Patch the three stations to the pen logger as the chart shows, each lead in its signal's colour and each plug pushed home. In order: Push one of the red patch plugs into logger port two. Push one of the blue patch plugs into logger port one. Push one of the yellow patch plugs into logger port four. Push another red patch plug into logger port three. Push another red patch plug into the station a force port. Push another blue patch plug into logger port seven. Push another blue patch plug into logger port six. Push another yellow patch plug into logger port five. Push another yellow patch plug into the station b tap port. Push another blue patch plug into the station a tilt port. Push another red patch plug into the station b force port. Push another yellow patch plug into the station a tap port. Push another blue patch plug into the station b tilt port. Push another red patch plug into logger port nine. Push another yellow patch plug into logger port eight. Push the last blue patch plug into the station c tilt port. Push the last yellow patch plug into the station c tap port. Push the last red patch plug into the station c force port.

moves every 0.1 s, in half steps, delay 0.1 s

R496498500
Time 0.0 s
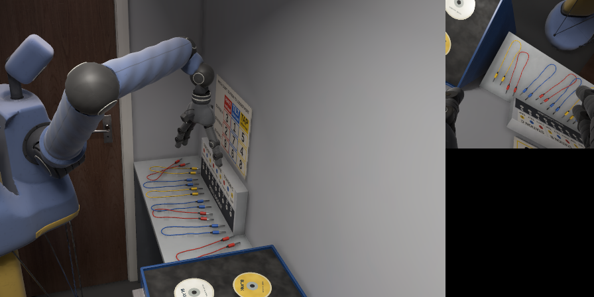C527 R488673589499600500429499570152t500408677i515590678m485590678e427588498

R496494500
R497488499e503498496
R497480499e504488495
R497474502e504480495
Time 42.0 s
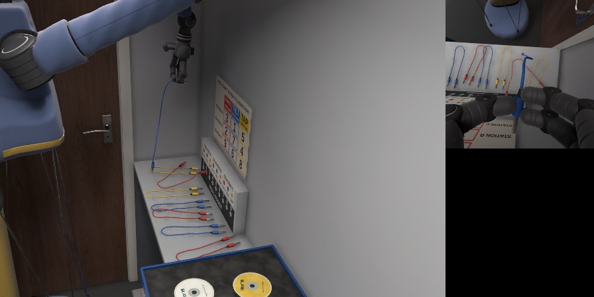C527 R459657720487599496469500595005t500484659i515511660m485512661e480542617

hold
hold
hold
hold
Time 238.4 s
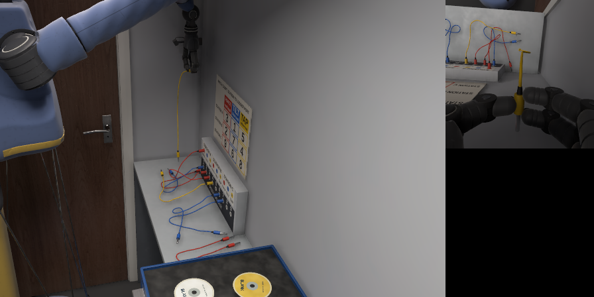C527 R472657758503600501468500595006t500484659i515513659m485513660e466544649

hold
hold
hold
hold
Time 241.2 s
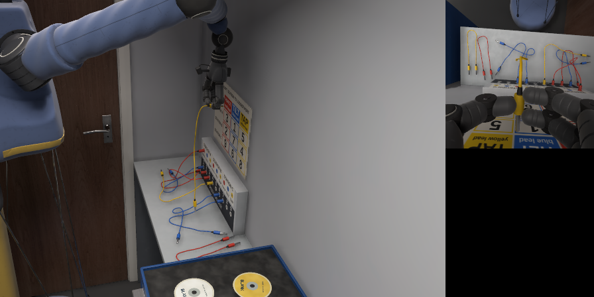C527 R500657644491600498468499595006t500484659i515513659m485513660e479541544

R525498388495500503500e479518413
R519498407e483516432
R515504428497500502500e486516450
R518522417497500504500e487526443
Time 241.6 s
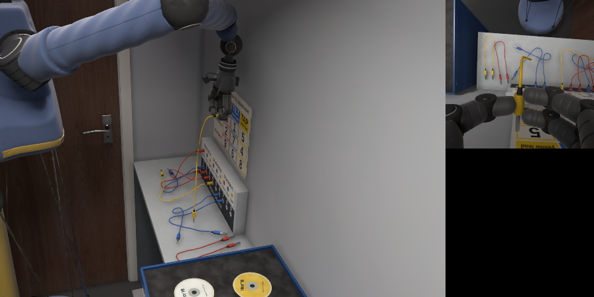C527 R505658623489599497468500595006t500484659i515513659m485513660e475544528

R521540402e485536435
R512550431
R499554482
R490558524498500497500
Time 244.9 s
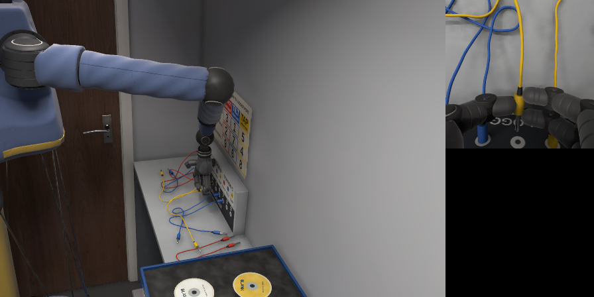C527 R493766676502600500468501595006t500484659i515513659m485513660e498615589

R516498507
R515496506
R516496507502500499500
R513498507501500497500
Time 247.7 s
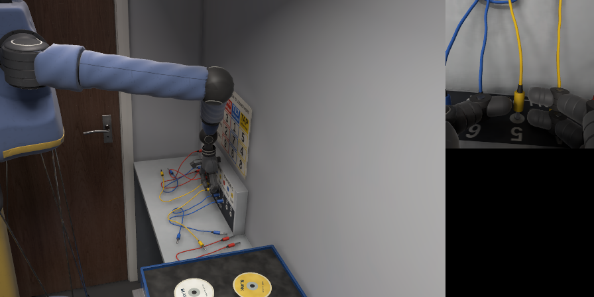C527 R498765678506600502468500595022t500477659i515519660m485522660e498615588

R471504489t500502500m500501502e500504496
R478502494t500503499m500499501e499504503
Rt500503499m500497500e499502507
Rm500496499
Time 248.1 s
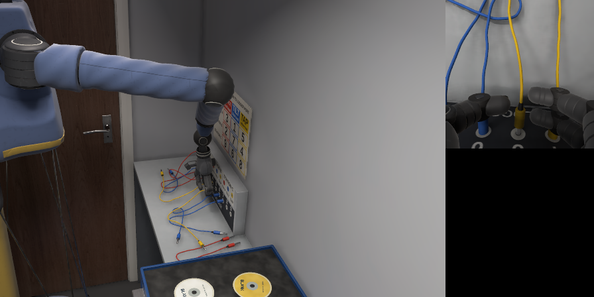C527 R494766676507600502468500595022t500477659i515519660m485524662e498615588

Rt500504500i500495500m500494499
R497498499t500504500m500493499
Rt500504500i500495500m500494499
Rt500503500i500495500m500494500
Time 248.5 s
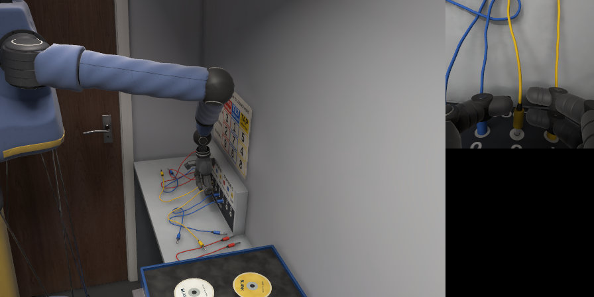C527 R494766676507600502468500595013t500481659i515516660m485517661e498615588

Rt500503500i500495500m500495500
Rt500504500i500495500m500498500
Rt500504500i500494500m500500499
Rt500504500
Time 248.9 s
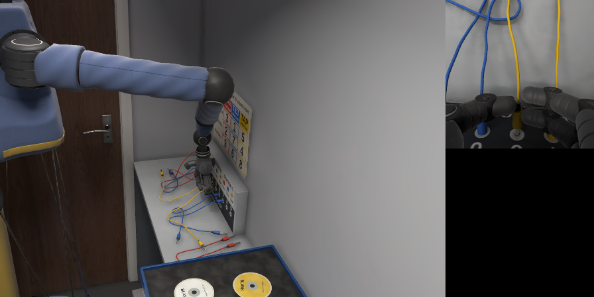C527 R494766677507600502468500595003t500486659i515509661m485514661e498615588

Rt500501500
Rt500501499i500499499m500496499
Rt500503498i500498498m500495499
hold
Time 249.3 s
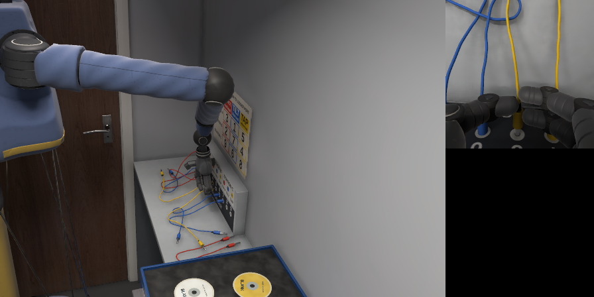C527 R494766676507600502468500595001t500487659i515507660m485513660e498615588

hold
R504498503i500498499
R509496504m500496498
R515496506
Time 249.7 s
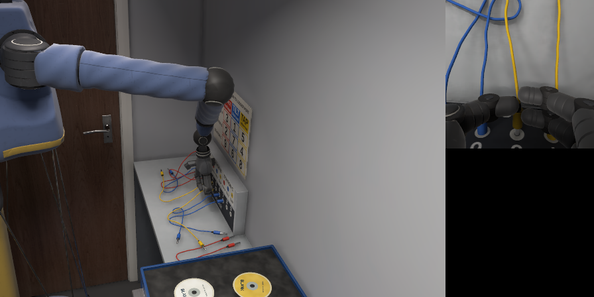C527 R494766677507600502468500595000t500488659i515506660m485513661e498615588

R515498506
R517498506
R523498508
R525498509
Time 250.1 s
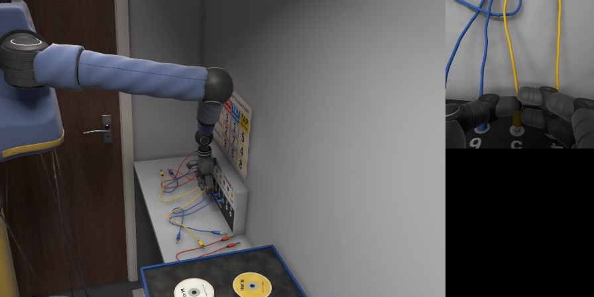C527 R496766677507600502468500595000t500488659i515506660m485513660e498615589

R523498508
R517498506
R512498505
R506498503
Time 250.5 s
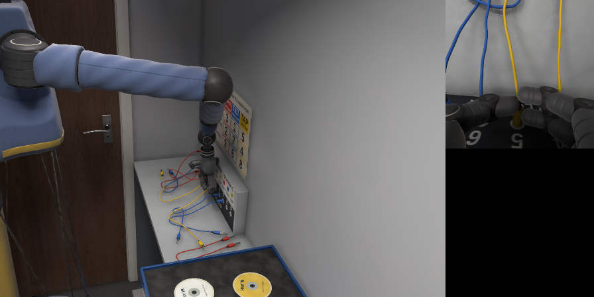C527 R498766678507600502468500595000t500488658i515506660m485513660e498615589

R501498502
R496498500
R493498499500500500500
R492498498t500500499i500502500m500499499
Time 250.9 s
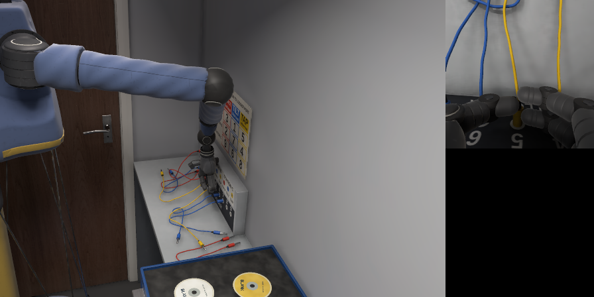C527 R498766678507600502468500595000t500488658i515506660m485513660e498615588

Rt500494500i500509500m500504499
Rt500491501i500513500m500507500
Rt500492500i500512500m500508500
R497498502t500495500m500508501
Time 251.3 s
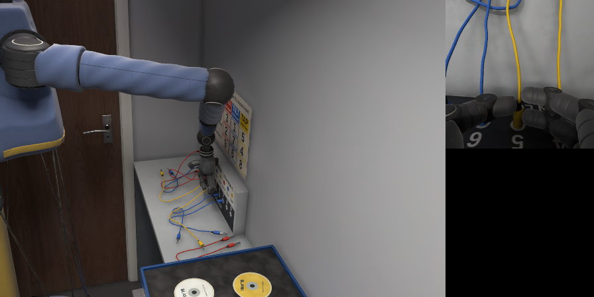C527 R497766677507600502468500595015t500480659i515517660m485516659e498615587

hold
Rm500506502
Rm500506502
R497492504e500492509
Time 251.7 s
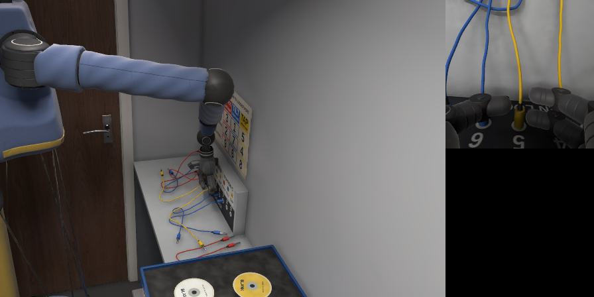C527 R497766677507600503468500595020t500478658i515521660m485519659e498615587

R495488503e500490509
R495488503m500503502e499498507
Rm500498500
hold
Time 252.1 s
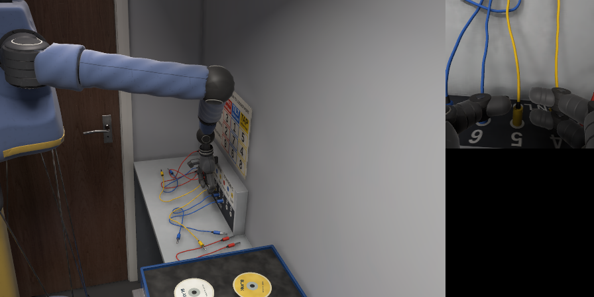C527 R497764678507600502468500595022t500478659i515521660m485524661e498613588

Rm500497499
R497494499
R492478498
R485460502m500499500
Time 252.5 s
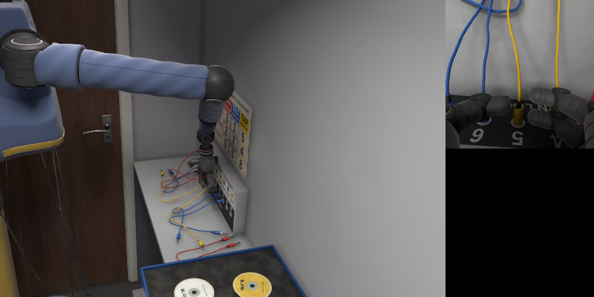C527 R496763677507600502468500595021t500478659i515521660m485521660e498612587

R472456524499500503500
R458460548498494505500
R445456565497474504500e496472564
R435448577497454502500
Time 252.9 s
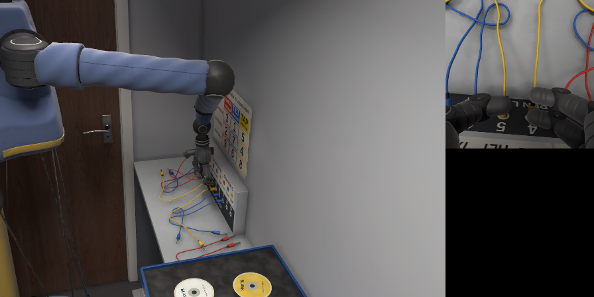C527 R488754686504600502460500592021t500478659i515521660m485521660e498607594

R426442582498438501500
R422444578500430500500e487460576
R421452580500428500500e483458585
R418464584500426500500e478466592
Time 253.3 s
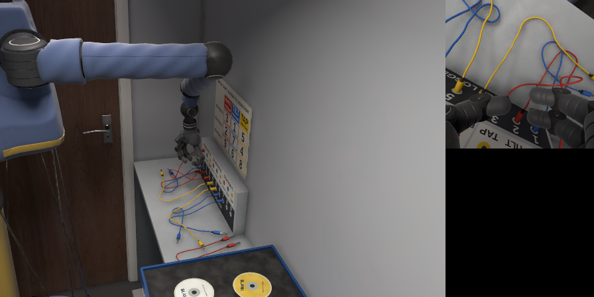C527 R469741706503600504416500554021t500478659i515521660m485521660e495597613

R415482586500426500500e473480595
R415498586500428500500e469492597
R417512585500430500500e465502597
R422524582503436501500e461514595
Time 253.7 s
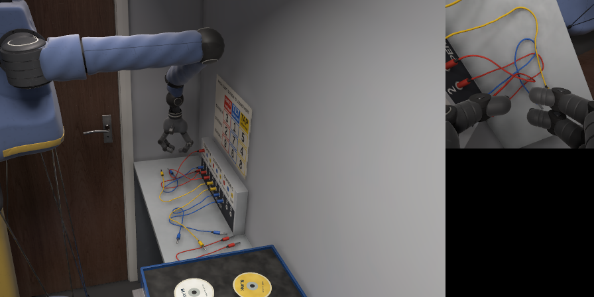C527 R453742722501600505400501508021t500478659i515521660m485521660e487594635

R434548566503452501500
R447568552502466499500
R464580534500480500500
R478578522e484578525
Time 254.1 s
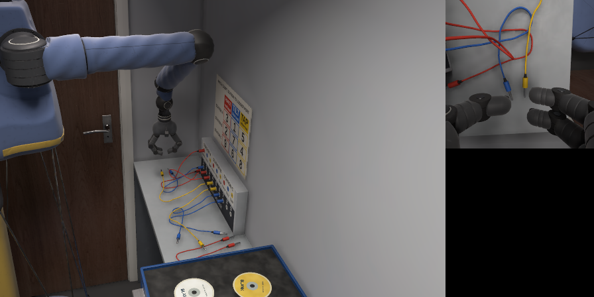C527 R442756734499600505402500480021t500478659i515521660m485521660e480603651

R485566510502498499500e496582500
R491548505e500566491
R495524503e498534497
hold
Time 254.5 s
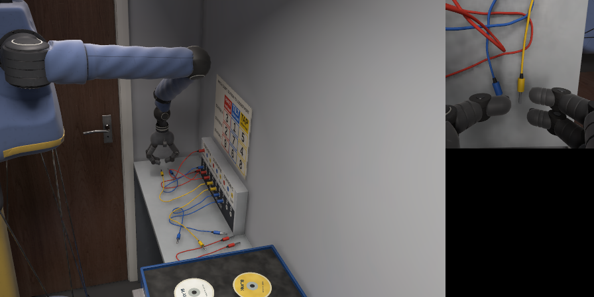C527 R440767736499600506402500479021t500478659i515521660m485521660e479616652

hold
hold
R495524498
R491548496501498502500
